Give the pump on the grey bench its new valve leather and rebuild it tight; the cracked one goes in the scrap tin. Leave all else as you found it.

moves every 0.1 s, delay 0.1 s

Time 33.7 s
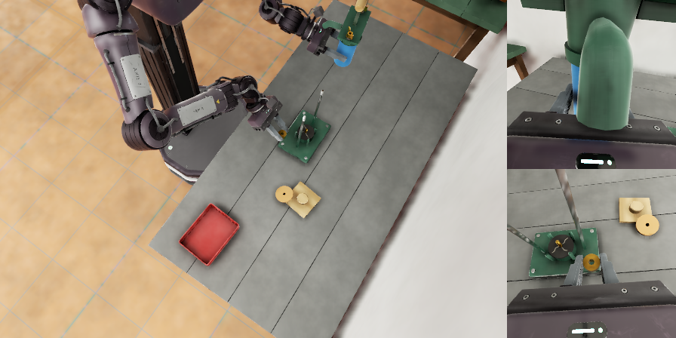C570 R519776377558571461444500417027e432694346 L575754446589525462461500408057e509705540

R484523469500500500500e487497496
R490526483e497504503
R495525495e504509507
R499519500e506510507
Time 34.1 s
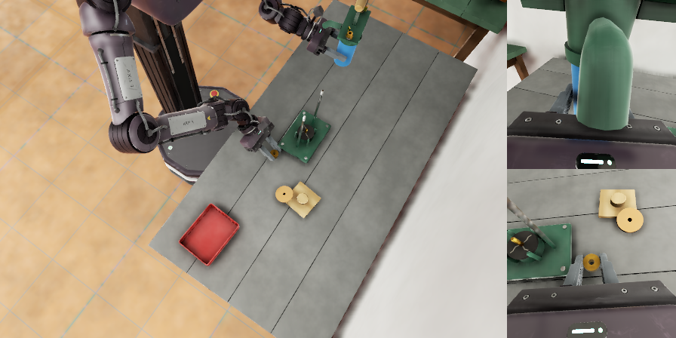C570 R514787366558571461444500417027e426692343 L575753446589524462461500408057e509705540

R499512501500500500510e504507505
R498506500e502503503
hold
hold
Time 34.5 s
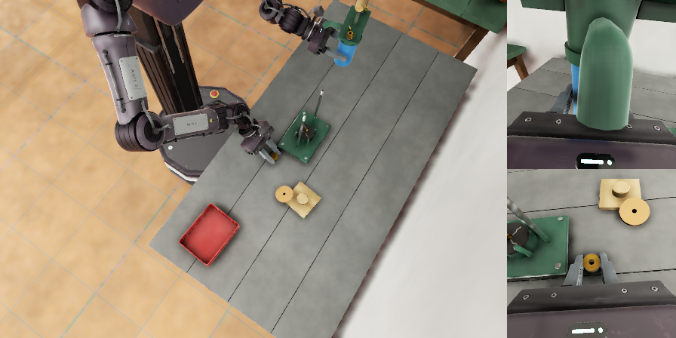C570 R514792366558571461444500417028e428695345 L575753446589524462461500408057e509705540

hold
hold
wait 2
R498490500
R498480501500500500528
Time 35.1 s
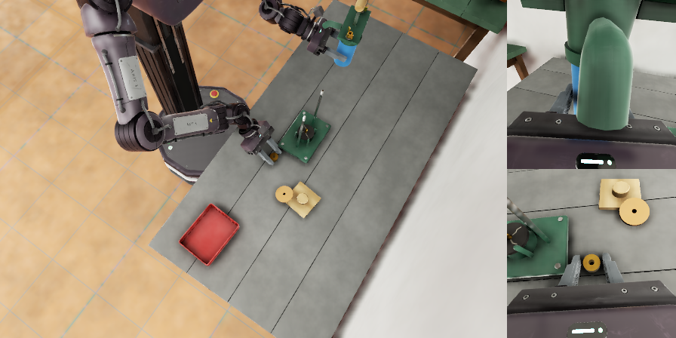C570 R514792366558571461444500417037e428695345 L575754446589524462461500408057e509705540

R500468504
R503462510
R510471524e509498501
R516484538e525509511
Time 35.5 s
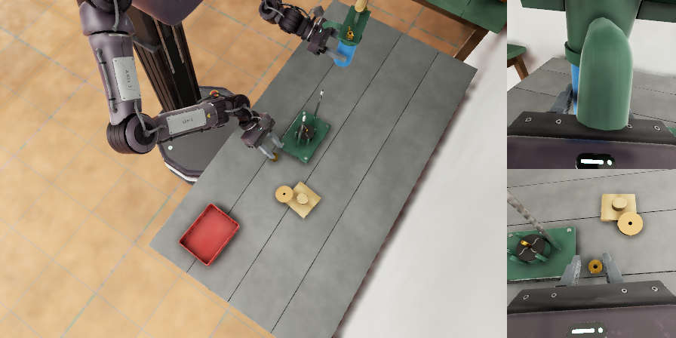C570 R515779368558571461444500417037e424691342 L575754446589524462461500408057e509705540

R520492546500500499500
R521495545
R522497536
R523499524
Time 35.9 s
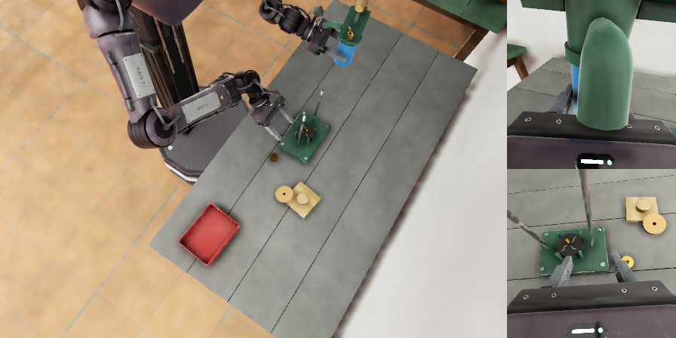C570 R524775387558571461444500417065e436696349 L575754446589525462461500408057e509705540

R523504506
R523508491
R519512487
R514514489
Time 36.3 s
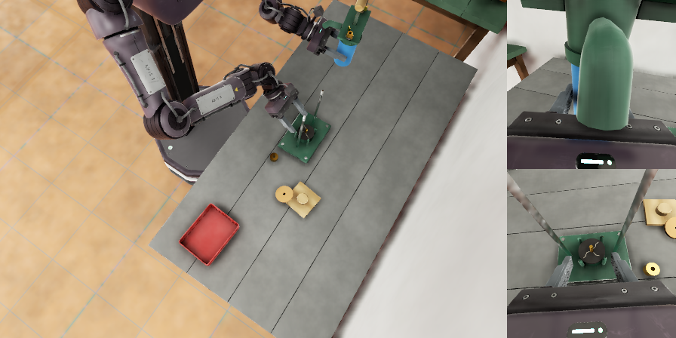C570 R535777391558571461444500417065e442702356 L575754446589524462461500408057e509705540

R509514492
R506512495500500499493e508501507
R503507497
R500502498500500500500
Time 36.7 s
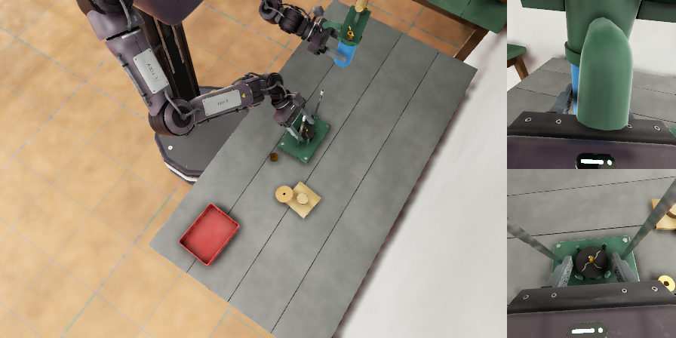C570 R541784387559571461444500417065e444703360 L575754446589524462461500408057e509705540

hold
R498498500500500500493
hold
hold
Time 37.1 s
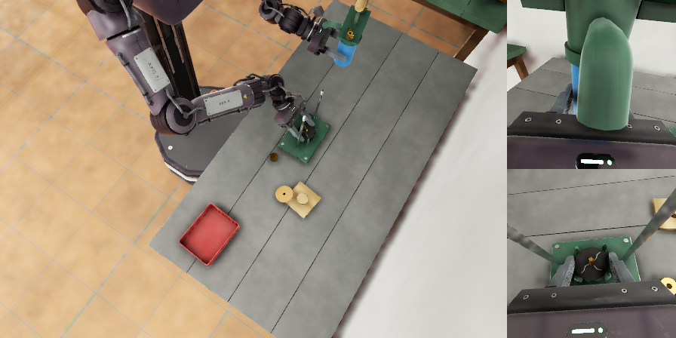C570 R541784387558571461444500417057e444703360 L575754446589524462461500408057e509705540

hold
hold
R498490500
R497480500
R493476503
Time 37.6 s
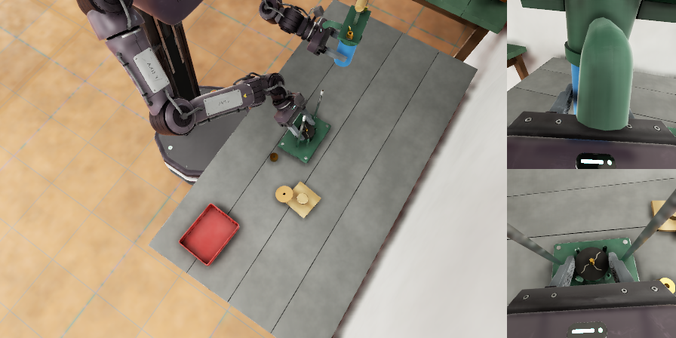C570 R541781387558571461444500417057e444703360 L575754446589524462461500408057e509705540

R486477507
R471484515
R460492516
R457497497499501499500
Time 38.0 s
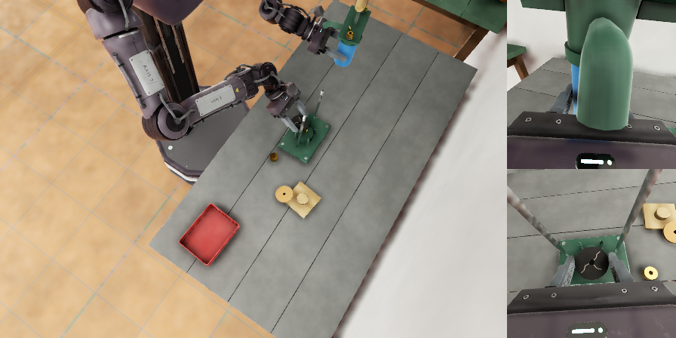C570 R532774391558571461444500417057e441701355 L575754446589524462461500408057e509705540

R461500474500502500500e482481476
R465502460500503500500e474481475
R467502456500503500500e470482478
R467501456500502500500e468481481
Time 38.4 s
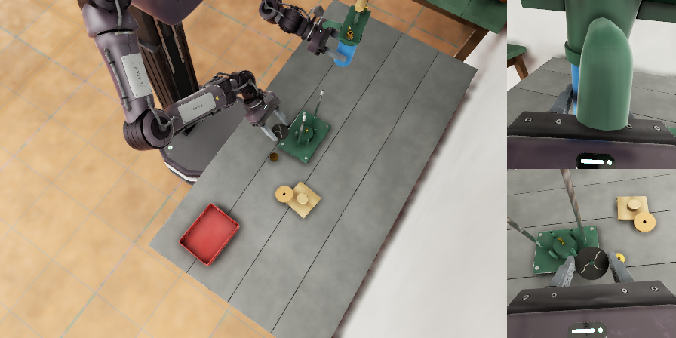C570 R516774380557571459442500419057e433693345 L575754446589525462461500408057e509705540

R468501457500502500500e467481484
R468501457500503500500e467482487
R468502456e467481489
R468501456500502500500e468480491
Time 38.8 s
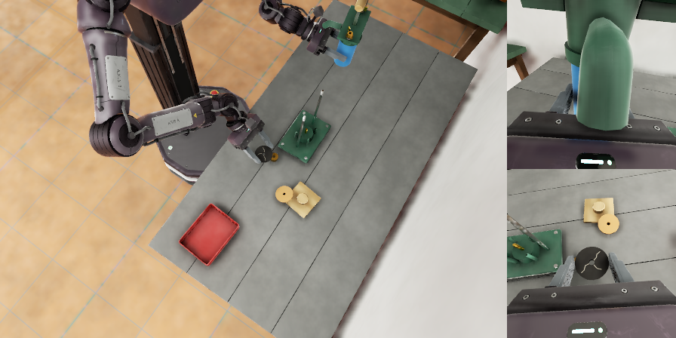C570 R503775360556571457439500421057e419684338 L575754446589524462461500408057e509705540

R468501456500503500500
R469501456
R468502456500502500500
R468502457500503500500e476482499
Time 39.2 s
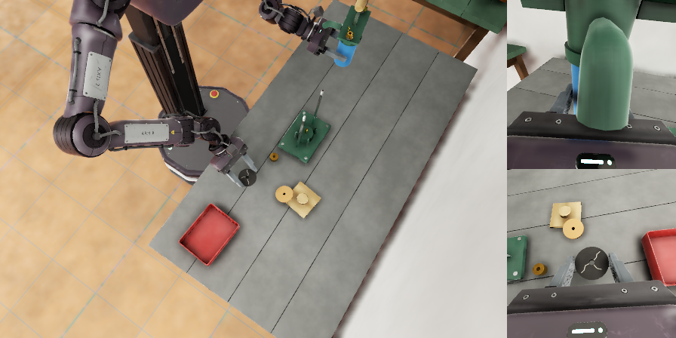C570 R490776340554571456436500423057e404676335 L575754446589524462461500408057e509705540

R468501457e479483500
R469501457499502500500e480486502
R468501457500503500500e482488503
R468501457500503500500e484488503
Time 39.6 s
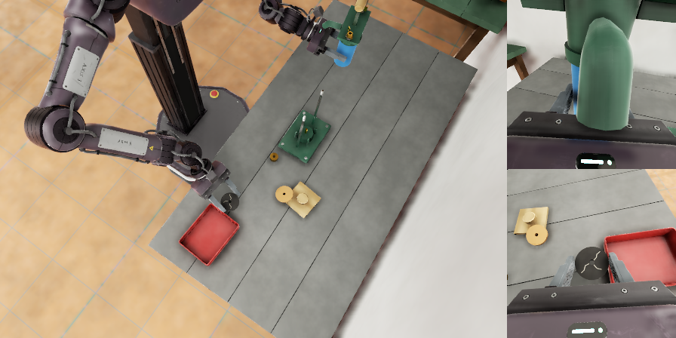C570 R476777321552571453434500425057e393668335 L575753446589524462461500408057e509705540

R469502457500502500500e489491502
R472509461500502500500
R476516467500502500500
R485523481
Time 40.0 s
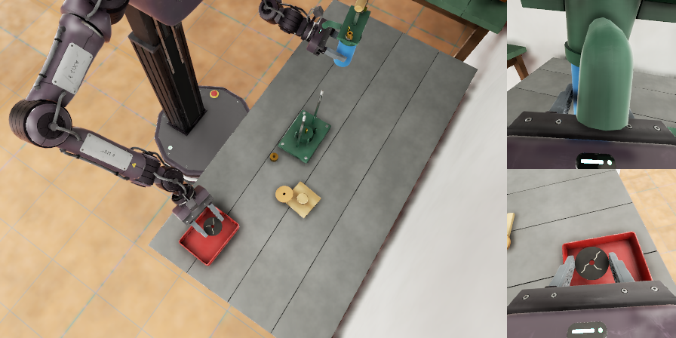C570 R464780302551572452431500428057e388664336 L575753446589524462461500408057e509705540

R494526494
R499522501
R499514502500500500510
R499506502
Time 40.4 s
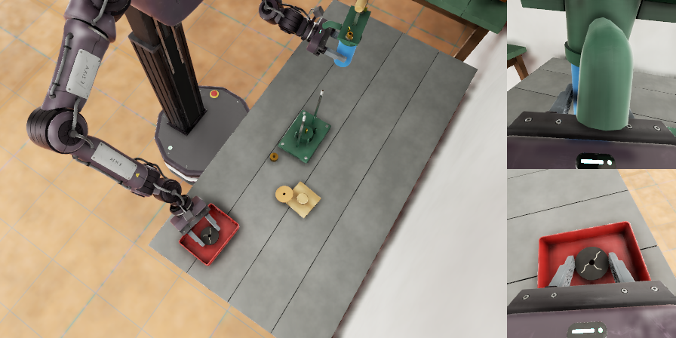C570 R462790299551572452431500428057e393671336 L575754446589524462461500408057e509705540

hold
hold
hold
hold
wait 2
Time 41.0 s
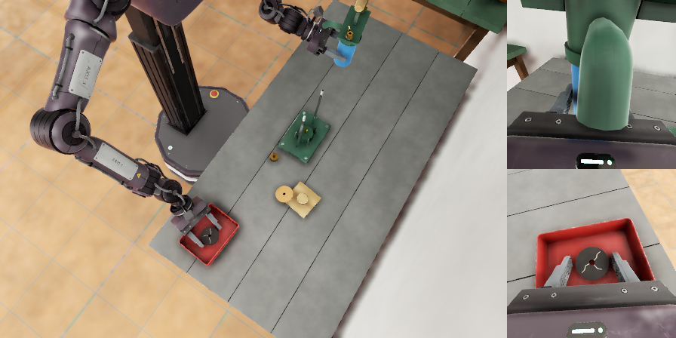C570 R461791299550572452431500428067e394672336 L575754446589524462461500408057e509705540

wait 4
R499490501
R500479502499500500504
R506469505
R514466510500499499500
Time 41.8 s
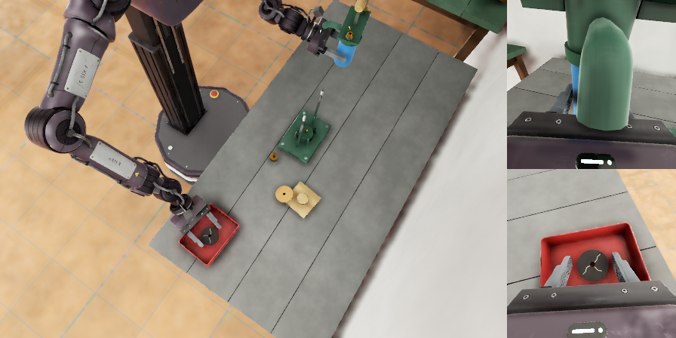C570 R462787299550571451431500428067e391669336 L575754446589524462461500408057e509705540

R527479519499497499500
R539495527498496499500e520509495
R545504530498496499500e530516494
R545505529498496499500e531518496
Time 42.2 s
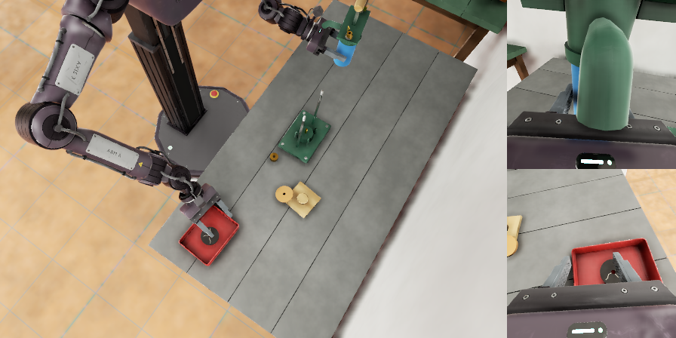C570 R473778307553570452433499425071e391667335 L575753446589524462461500408057e509705540

R543504530498496498500e531518498
R542504530498496498500e532518500
R543504531498496499500e534519502
R543504530499496499500e535519504
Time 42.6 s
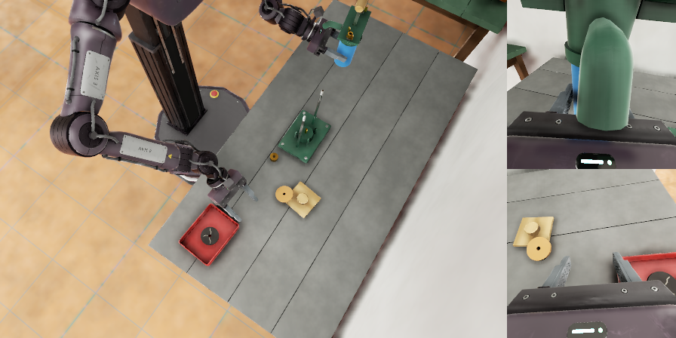C570 R493781320557568454438498421071e405675334 L575754446589524462461500408057e509705540

R542504529499496499500e534518506
R539503526498497499500e533517508
R529502521499498499500e526513507
R519502515499498499500
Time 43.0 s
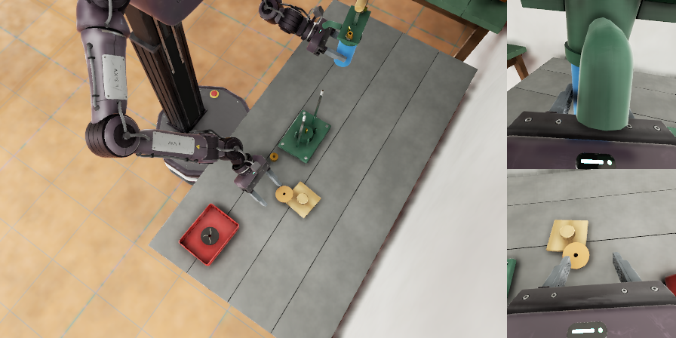C570 R513783332560566455443497418071e420682337 L575754446589524462461500408057e509705540

R509500507
hold
hold
hold
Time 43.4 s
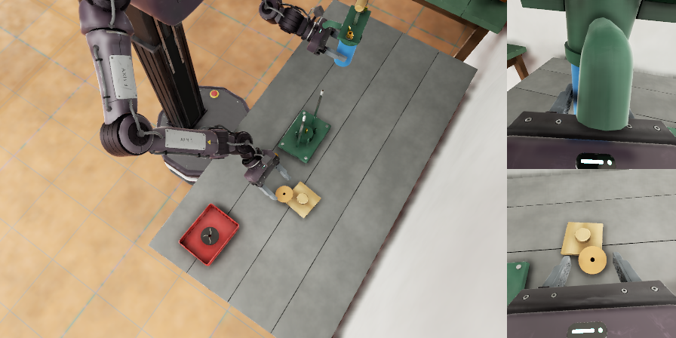C570 R518784336562565456444497417071e424685338 L575753446589524462461500408057e509705540

hold
R499499500501503499500
R500501500501506499500
R503507498500506499500
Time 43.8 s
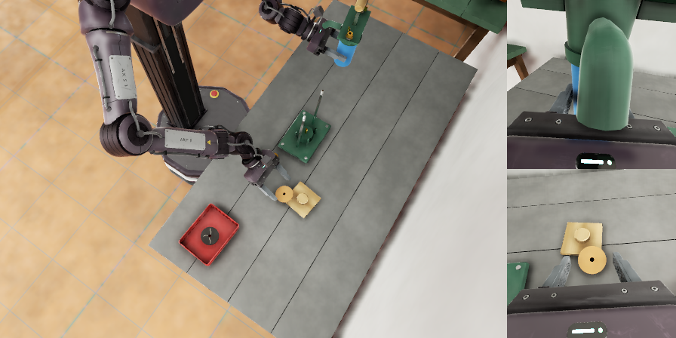C570 R518784336561565455442498418071e424685338 L575754446589524462461500408057e509705540

R506512495500504499500
R507514493500502499500
R505513495500501499493
R502507497
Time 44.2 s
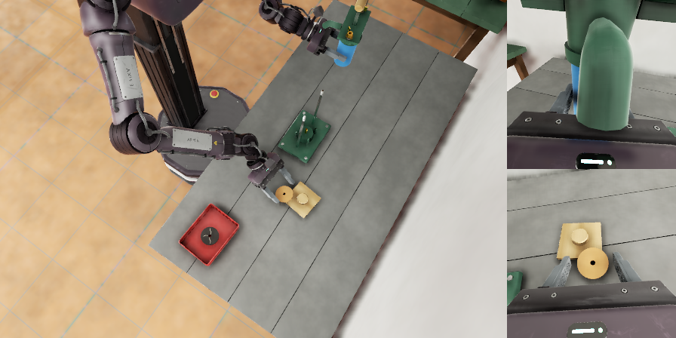C570 R521789334559565451437498422071e428690342 L575754446589524462461500408057e509705540

R500502499500500500500
hold
hold
R498499500500500500493
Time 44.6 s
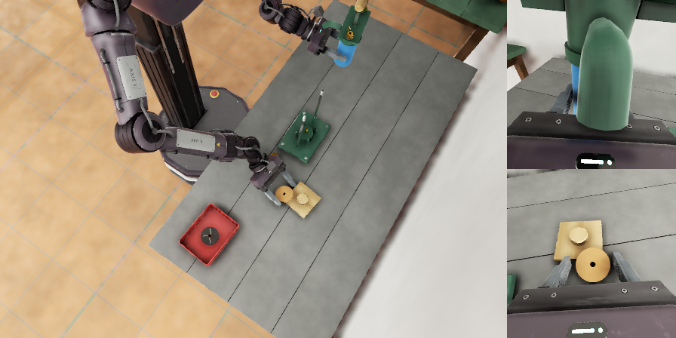C570 R522791333559564451437499422065e429691343 L575754446589524462461500408057e509705540

hold
R499499500500500500493
hold
R498498500500500500493
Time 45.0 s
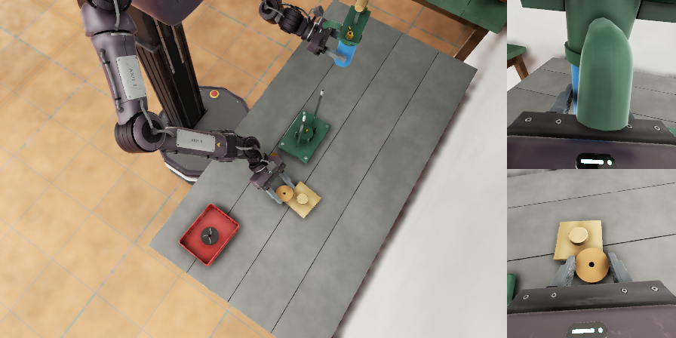C570 R522791333559565451437498422054e429691343 L575754446589524462461500408057e509705540

hold
hold
R499491500500500499493
R499481501500500499504e497489493
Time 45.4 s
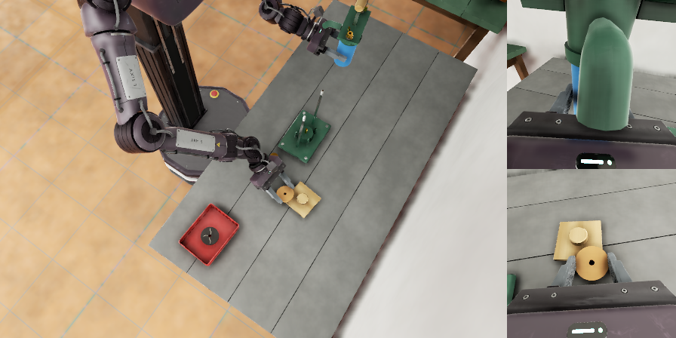C570 R522791333558565451437498422053e429690342 L575754446589524462461500408057e509705540

R498469505500499500500e493483489
R497463511501499502500e489483489
R496473528503499503500e492490494
R494487543504498504500e499499499
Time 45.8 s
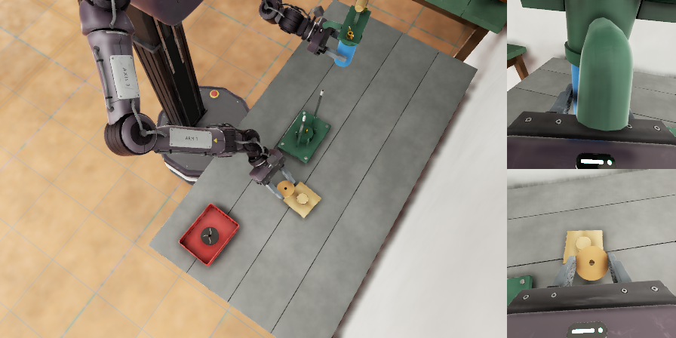C570 R522779336558566452438498422053e425684338 L575754446589524462461500408057e509705540

R494494550504497505500
R494495552505497506500
R494496552505497506500
R494496551505497505500e508513509
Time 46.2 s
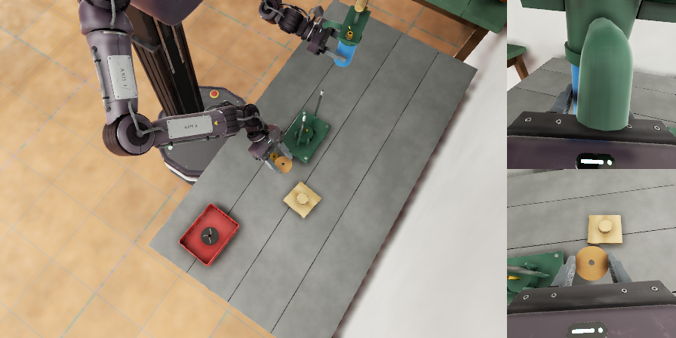C570 R520775357555573459441499420053e425686339 L575754446589524462461500408057e509705540

R498497550505497505500e512517513
R505497549503498504500
R512498548502499502500
R518499543
